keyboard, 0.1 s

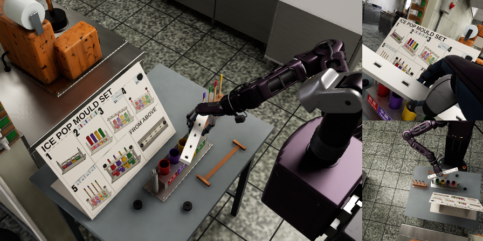R 55 1008 727, -38 87 -31, -90 -29 31, 29, tips 13 16 104, 18 57 106, 3 58 105, -11 57 102, -23 57 92. Base. Camera 1220, 0 80 60, 100 -1 0

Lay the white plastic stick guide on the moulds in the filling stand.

> a10 f4 s1 i1 e3 l3 x15
